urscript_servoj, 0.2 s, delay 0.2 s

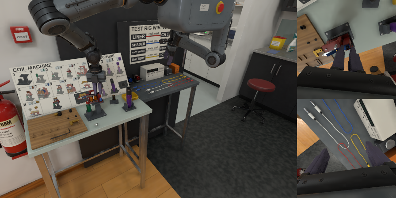R joints -10 5 -11 120 31 -99 95, 391 -218 1098, 19 8 -98, 91 -40 14, 94. L joints 11 75 -50 117 -61 -30 -95, 266 386 1038, 0 0 -100, -53 -85 0, 16. Torso joints 711. Base. Camera -601 650 1523, 70 -50 -51, -56 -83 5
servoj([-0.1779, 0.0794, -0.1921, 2.0945, 0.5381, -1.7261, 1.6588]) # right
rq_move(0) # right
servoj([0.1946, 1.3112, -0.8702, 2.0351, -1.0643, -0.5190, -1.6599]) # left
rq_move(212) # left
set_torso([0.711])
set_base([0.000, 0.000, 0.0000])

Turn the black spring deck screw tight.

servoj([0.1711, 1.3002, -0.8439, 2.0375, -1.0736, -0.5272, -1.2730]) # left
rq_move(222) # left
set_base([0.000, 0.000, 0.0003])
